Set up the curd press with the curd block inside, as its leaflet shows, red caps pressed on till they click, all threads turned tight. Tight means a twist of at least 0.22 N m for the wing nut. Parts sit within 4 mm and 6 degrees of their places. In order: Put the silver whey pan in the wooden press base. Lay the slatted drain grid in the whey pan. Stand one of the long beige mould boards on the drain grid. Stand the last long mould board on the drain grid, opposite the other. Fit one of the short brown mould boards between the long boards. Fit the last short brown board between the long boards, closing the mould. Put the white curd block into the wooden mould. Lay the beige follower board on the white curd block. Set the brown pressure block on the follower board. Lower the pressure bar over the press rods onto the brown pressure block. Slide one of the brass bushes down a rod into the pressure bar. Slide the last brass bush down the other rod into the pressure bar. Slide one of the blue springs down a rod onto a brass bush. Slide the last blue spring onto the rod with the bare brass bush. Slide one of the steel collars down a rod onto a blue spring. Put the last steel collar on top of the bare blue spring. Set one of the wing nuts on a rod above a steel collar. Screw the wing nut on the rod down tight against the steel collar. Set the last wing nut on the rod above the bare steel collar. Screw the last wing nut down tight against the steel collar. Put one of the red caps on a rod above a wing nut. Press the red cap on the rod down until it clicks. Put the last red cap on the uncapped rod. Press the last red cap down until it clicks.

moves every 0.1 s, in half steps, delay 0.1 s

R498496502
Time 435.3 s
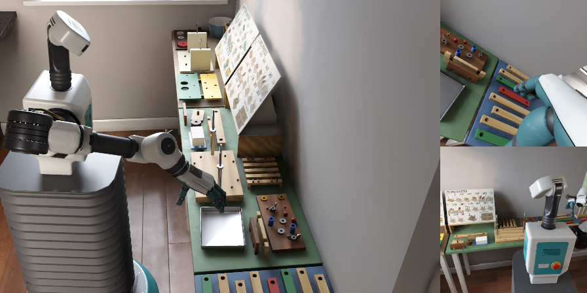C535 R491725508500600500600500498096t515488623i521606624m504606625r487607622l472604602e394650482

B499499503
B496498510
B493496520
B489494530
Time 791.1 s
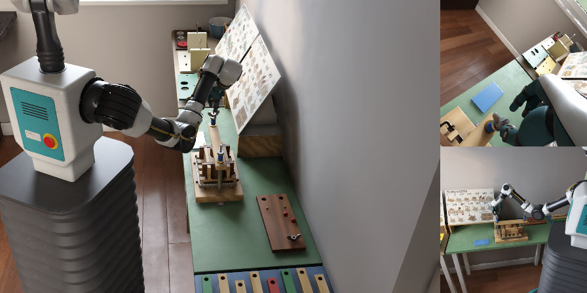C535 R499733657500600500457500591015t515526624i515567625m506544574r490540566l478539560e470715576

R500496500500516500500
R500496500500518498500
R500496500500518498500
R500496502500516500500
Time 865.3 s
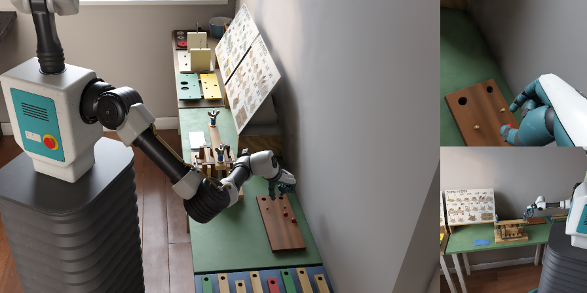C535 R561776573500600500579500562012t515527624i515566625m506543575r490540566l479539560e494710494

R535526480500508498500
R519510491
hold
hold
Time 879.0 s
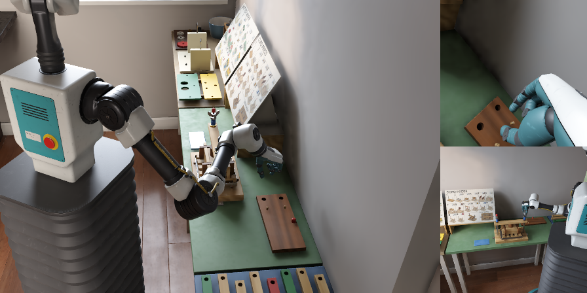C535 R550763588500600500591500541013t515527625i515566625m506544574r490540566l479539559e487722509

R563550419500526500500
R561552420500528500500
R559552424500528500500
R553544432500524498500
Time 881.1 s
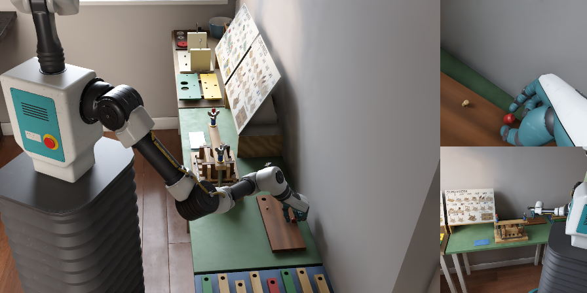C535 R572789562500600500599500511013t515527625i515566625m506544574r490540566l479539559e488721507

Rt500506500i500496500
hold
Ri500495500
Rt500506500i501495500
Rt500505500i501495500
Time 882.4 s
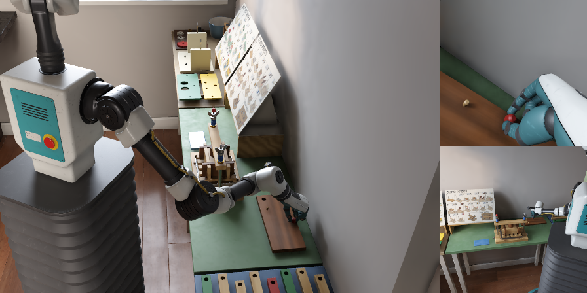C535 R572789562500600500599500511001t515535624i516559625m506544570r490540562l479540556e488721507

Rm500500497r500500497l500500498
Rt502510497i501491497m500500497l500500498
Rt501506498i500495498m500500497r500501497l500501498
hold
hold
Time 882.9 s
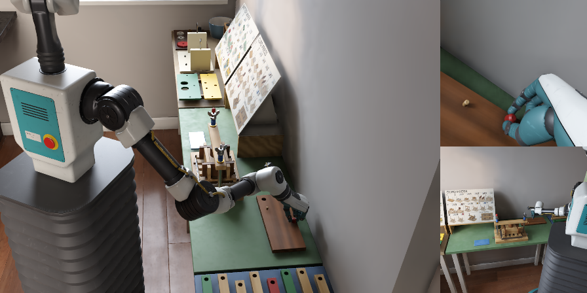C535 R572789562500600500599500511002t515535624i516560625m506544566r490541559l479540553e488721507

R500496502r500501500
hold
hold
hold
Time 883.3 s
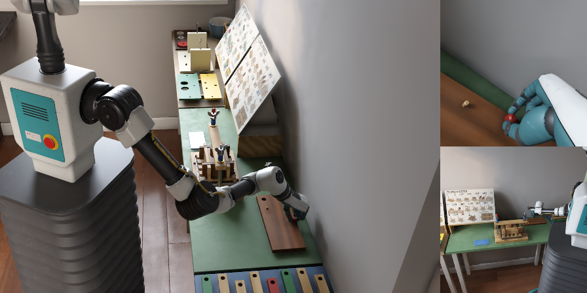C535 R572789562500600500599500511002t515535624i516560625m506544565r490542558l479541553e488721507

R494476504500496500500
R487454513500490500500
R472434526500478498500
R455430539500468500500
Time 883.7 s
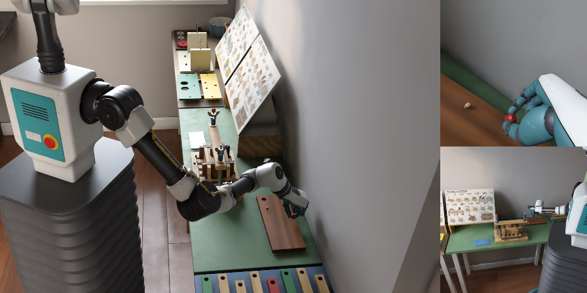C535 R571784564500600500599500515002t515535624i516560625m506544565r490542558l479541553e489720505

R447426550500460500500t502507498i501493498m500500501
R446426552500458500500t501508498i501492498m500501500
R444426556500456500500t501510497i501490497m500501499r499501499
R442430556498456500500t501511497i502489497m500501498r499501498l500501499
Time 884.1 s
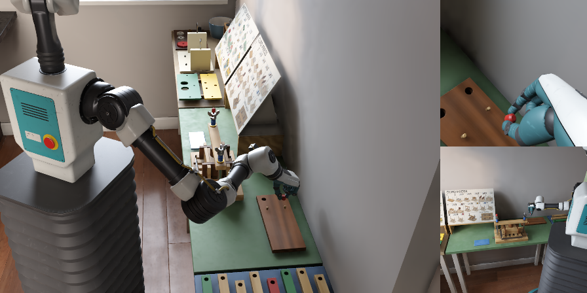C535 R561770573501600500591499541002t516535624i516560625m506544566r490542558l479541553e493712496

R440438558500458500500t501512496i502488496m500500498
R442450556500462500500t501513496i502487496l500501499
R453468545500472500500m500500499l500500499
R466480534500480500500t501511497i501489497r500501499
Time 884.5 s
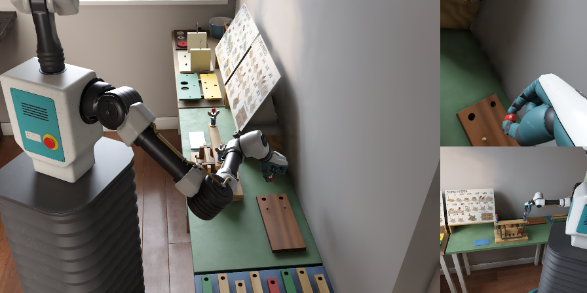C535 R549759584502600500577499564002t515535624i516559625m506545563r490543557l478542552e497706494

R481492517500488502500t501507498i501493498
Rt501506498i501494498m500500501r500500501l501500501
R498498502m500499502
Ri501494498r500499502l501499502
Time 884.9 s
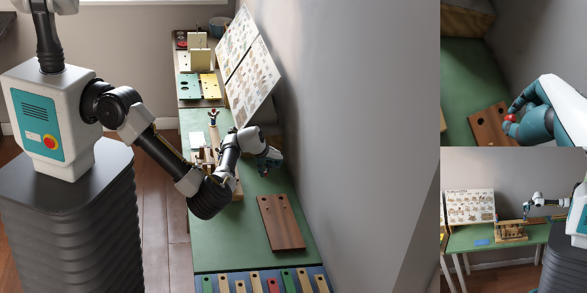C535 R546758587501600500572499570003t515535624i516559625m507545564r490543557l478542552e496708495

hold
B496501500
B484506500
B469511500
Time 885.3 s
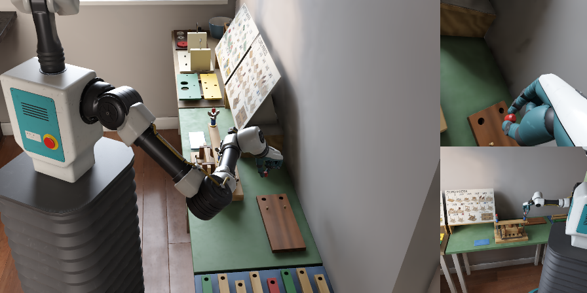C535 R546758587501600500572500569002t516535624i516560625m507544565r490542558l479541553e496708495

B460514500
B460514500
B469511500
R504500506
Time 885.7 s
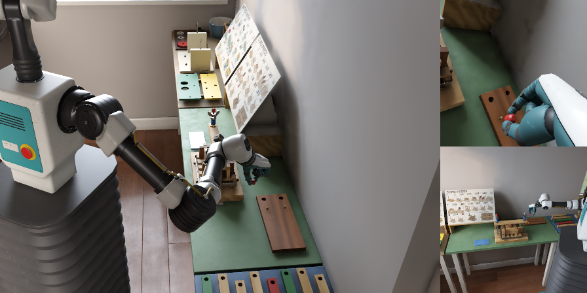C535 R533757573501600500572499570002t516535624i516560625m507544565r490542558l479541553e486707483

hold
hold
hold
R492492495500500498500
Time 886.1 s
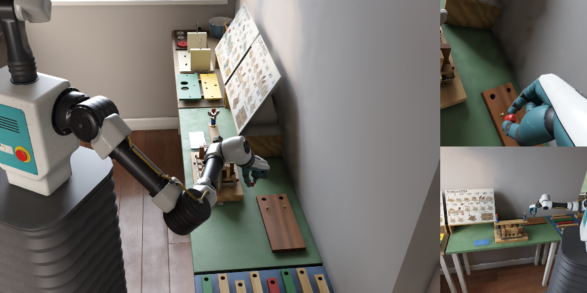C535 R534759574500600500572500569002t516535624i516560625m507544565r490542558l479541553e482710483

hold
hold
hold
hold
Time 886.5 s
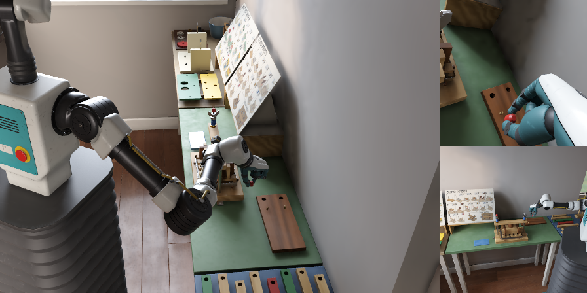C535 R532757572501600500572499569002t516535624i516560625m507544565r490542558l479541553e483708481

hold
R489484513500492500500
R475466522500484500500
R462444533500474498500
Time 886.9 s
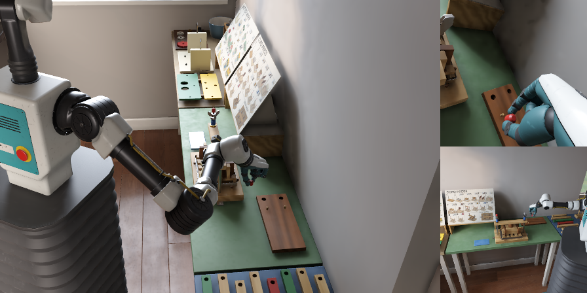C535 R532756574501600500570499572002t516535624i516560625m507544565r490542558l479541553e483707481

R457430539500466498500
R451420546500462500500
R451418550500460500500i501493498m500500501
R447422552500460500500
